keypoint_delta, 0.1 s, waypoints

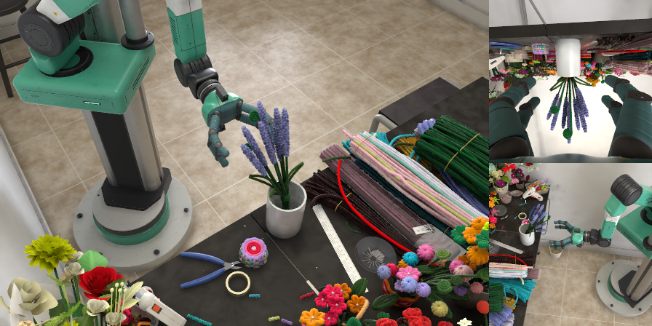R 10 661 621, 52 16 -84, 85 0 53, 106, tips 18 -61 146, 18 61 147, -18 61 147, -18 -61 146. Camera 765, 0 76 65, 100 0 0

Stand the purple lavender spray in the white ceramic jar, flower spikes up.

R489497522491501497501499498t500499500i500500500m500500499r500499500
